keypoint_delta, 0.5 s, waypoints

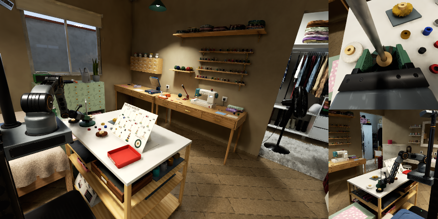R -710 568 1347, 69 36 63, 68 1 -74, 60. Base. Camera 1428, 3 31 95, 100 -8 0

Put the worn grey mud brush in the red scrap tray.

R500500500521500477479500523 B500500500
